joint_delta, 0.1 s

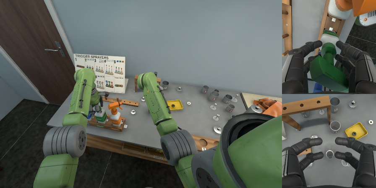R joints 4 -15 85 33 131 90 -76, 620 -326 201, 42 -40 -82, -69 -72 0, 25, tips 18 -21 131, 18 20 131, -18 21 131, -18 -21 131. L joints -16 35 42 20 41 -120 38, 637 42 171, 0 0 -100, -95 32 0, 30, tips 19 23 147, 18 -23 147, -18 -23 146, -18 23 146. Torso joints 773. Base. Head -22 48. Camera 108 -30 819, 62 -25 -74, -37 -93 0

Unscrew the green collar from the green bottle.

Ri500500500m500501500r500500500 L500499475539511480237499t500500500i500500500m500499500r500501500 B500500500
